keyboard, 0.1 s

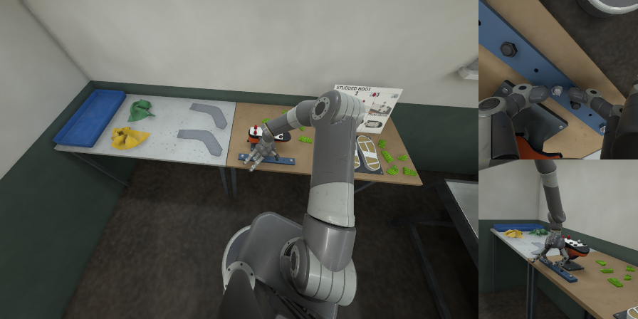R 155 909 536, 0 100 0, -82 0 -57, 28, tips 0 -27 158, 30 122 159, 0 25 160, -30 124 158. Camera 933, 0 87 50, 100 0 0

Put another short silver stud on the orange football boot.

> f3 x1
